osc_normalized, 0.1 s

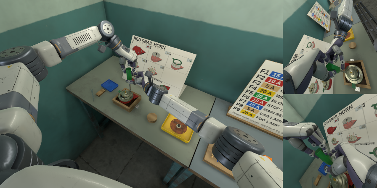R 604 315 163, -3 95 -31, 100 3 0, 23, tips 15 21 124, 16 73 126, 7 44 74, -10 40 66, -22 39 59. L 607 316 207, 0 0 -100, -28 96 0, 14, tips 17 -24 125, 16 -60 126, 7 -45 62, -10 -43 56, -22 -42 51. Base. Head 24 48. Camera 121 33 648, 61 27 -74, 41 -91 0

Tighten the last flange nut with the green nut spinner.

[0.000, 0.000, 0.000, 0.000, 0.000, 0.000, 0.53, 0.000, 0.000, 0.000, 0.000, 0.000, 0.000, 0.000, 0.000, 0.000, 0.000, 0.000, 0.000, 0.000, 0.000, 0.000, -0.007, -0.003, 0.000, -0.005, 0.000, -0.305, 1.00, 0.000, 0.000, 0.000, 0.000, 0.000, 0.000, 0.000, 0.000, 0.000, 0.000, 0.000, 0.000, 0.000, 0.000, 0.000, 0.000, 0.000, 0.000, 0.000, 0.000]
